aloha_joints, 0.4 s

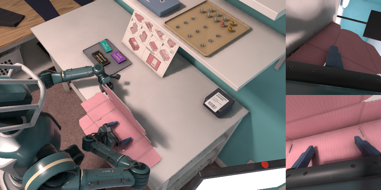R joints 70 30 -115 129 -4 -98 111, 415 -86 817, 87 1 -48, 1 -100 0, 110. L joints 41 33 -44 78 127 -72 7, 482 62 879, -13 -97 -19, -3 -19 98, 0. Torso joints 331. Base. Camera 138 -609 1965, 36 45 -81, 79 -62 0
[0.723, 0.583, -0.774, 1.363, 2.212, -1.249, 0.116, 0.00, 1.220, 0.518, -2.012, 2.252, -0.072, -1.707, 1.936, 1.00, 0.331, 0.000, 0.000, 0.000]

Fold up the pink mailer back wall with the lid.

[0.792, 0.664, -0.894, 1.507, 2.080, -1.220, 0.246, 0.00, 1.212, 0.520, -2.016, 2.237, -0.055, -1.692, 1.937, 1.00, 0.331, 0.000, 0.000, 0.000]
